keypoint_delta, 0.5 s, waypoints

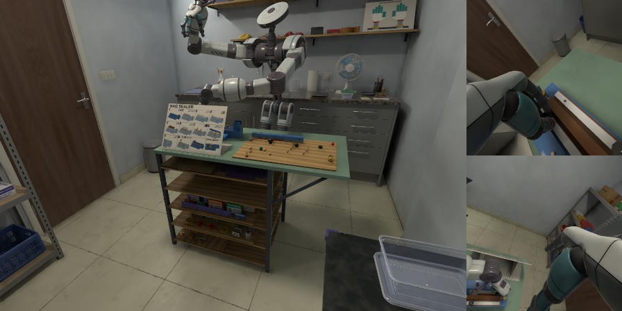R -245 -98 1714, 0 100 0, -63 0 -78, 119, tips 21 -14 152, 30 130 154, 6 130 155. L -239 480 1642, 9 99 -7, 82 -11 -57, 11, tips 29 -43 153, 33 -76 154, 9 -73 154. Base. Camera 1395, -2 41 91, 100 4 0

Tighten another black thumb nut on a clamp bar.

R501499501501501501500500501t500500500 L500500500491501506510498494t490473490i498516494m499511494 B500500500
